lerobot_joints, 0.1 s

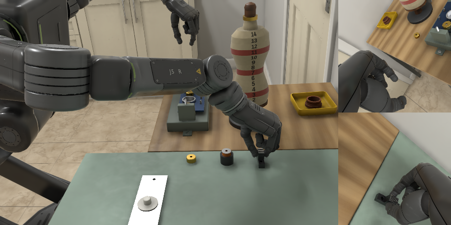R joints 105 42 -112 87 62 -49 62, 638 -231 27, -1 0 -100, 100 -2 -1, 0, tips 15 36 123, 16 58 125, 7 44 70, -10 40 61, -21 40 55. L joints 116 74 -101 126 82 -58 25, 446 244 139, 0 0 -100, -86 51 1, 17, tips 15 -24 125, 15 -69 125, 6 -43 74, -10 -40 66, -21 -39 60. Torso joints 185. Base. Camera 559 -919 518, -15 86 -48, 99 11 -10
{"right_j1.pos": 105.2, "right_j2.pos": 42.0, "right_j3.pos": -112.4, "right_j4.pos": 87.5, "right_j5.pos": 61.7, "right_j6.pos": -49.4, "right_j7.pos": 62.4, "right_grip.pos": 0, "right_thumb_x.pos": 15.4, "right_thumb_y.pos": 35.8, "right_thumb_z.pos": 123.4, "right_index_x.pos": 16.4, "right_index_y.pos": 58.3, "right_index_z.pos": 125.0, "right_middle_x.pos": 6.7, "right_middle_y.pos": 43.5, "right_middle_z.pos": 70.2, "right_ring_x.pos": -9.5, "right_ring_y.pos": 40.2, "right_ring_z.pos": 61.5, "right_little_x.pos": -20.8, "right_little_y.pos": 39.8, "right_little_z.pos": 55.5, "left_j1.pos": 116.3, "left_j2.pos": 74.4, "left_j3.pos": -101.0, "left_j4.pos": 126.4, "left_j5.pos": 81.8, "left_j6.pos": -57.8, "left_j7.pos": 25.5, "left_grip.pos": 18, "left_thumb_x.pos": 15.1, "left_thumb_y.pos": -24.2, "left_thumb_z.pos": 124.7, "left_index_x.pos": 15.5, "left_index_y.pos": -69.1, "left_index_z.pos": 125.4, "left_middle_x.pos": 5.9, "left_middle_y.pos": -43.4, "left_middle_z.pos": 73.8, "left_ring_x.pos": -9.5, "left_ring_y.pos": -40.5, "left_ring_z.pos": 66.4, "left_little_x.pos": -21.0, "left_little_y.pos": -38.8, "left_little_z.pos": 60.0, "t1.pos": 185.0, "forward.pos": 0.0, "left.pos": 0.0, "turn_left.pos": 0.0}

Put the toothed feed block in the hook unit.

{"right_j1.pos": 105.4, "right_j2.pos": 42.1, "right_j3.pos": -112.3, "right_j4.pos": 87.6, "right_j5.pos": 61.9, "right_j6.pos": -49.6, "right_j7.pos": 62.3, "right_grip.pos": 0, "right_thumb_x.pos": 17.0, "right_thumb_y.pos": 50.0, "right_thumb_z.pos": 118.3, "right_index_x.pos": 18.6, "right_index_y.pos": 43.8, "right_index_z.pos": 119.4, "right_middle_x.pos": 6.7, "right_middle_y.pos": 43.5, "right_middle_z.pos": 67.2, "right_ring_x.pos": -9.5, "right_ring_y.pos": 40.2, "right_ring_z.pos": 58.6, "right_little_x.pos": -20.6, "right_little_y.pos": 39.9, "right_little_z.pos": 54.2, "left_j1.pos": 116.3, "left_j2.pos": 74.4, "left_j3.pos": -101.0, "left_j4.pos": 126.4, "left_j5.pos": 81.8, "left_j6.pos": -57.8, "left_j7.pos": 25.5, "left_grip.pos": 17, "left_thumb_x.pos": 15.8, "left_thumb_y.pos": -24.3, "left_thumb_z.pos": 124.7, "left_index_x.pos": 15.3, "left_index_y.pos": -68.7, "left_index_z.pos": 125.3, "left_middle_x.pos": 6.2, "left_middle_y.pos": -43.2, "left_middle_z.pos": 73.6, "left_ring_x.pos": -9.6, "left_ring_y.pos": -40.1, "left_ring_z.pos": 65.8, "left_little_x.pos": -21.3, "left_little_y.pos": -39.2, "left_little_z.pos": 59.4, "t1.pos": 185.0, "forward.pos": 0.0, "left.pos": 0.0, "turn_left.pos": 0.0}
